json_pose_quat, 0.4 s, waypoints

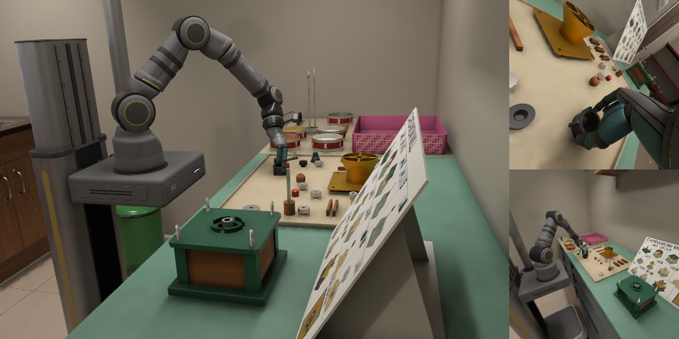R 419 188 829, 0 0 -100, 37 -93 0, 27, tips 13 11 105, 13 64 105, 5 37 55. Base. Camera 707 -1046 1203, -28 92 -29, 96 27 -6
{"arm": {"position": [0.419, 0.188, 0.829], "rotation": [0.001, -0.982, -0.189, 0.001], "gripper": 0.027, "thumb": [0.013, 0.011, 0.105], "index": [0.013, 0.064, 0.105], "middle": [0.005, 0.037, 0.055]}, "base": [0.000, 0.000, 0.000]}

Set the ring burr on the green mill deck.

{"arm": {"position": [0.420, 0.186, 0.828], "gripper": 0.012, "thumb": [0.014, 0.031, 0.102], "index": [0.015, 0.045, 0.100], "middle": [0.005, 0.038, 0.053]}}
